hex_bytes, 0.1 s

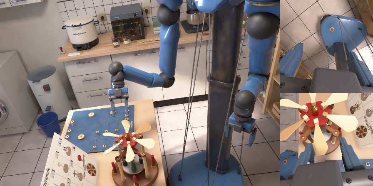R -195 713 866, 1 74 -68, -99 -10 -11, 55. L 339 833 746, 0 100 0, -76 0 65, 94. Base. Camera 1008, -8 57 82, 99 14 0

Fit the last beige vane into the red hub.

7598477417C08157C700E800800800800800800000800800800
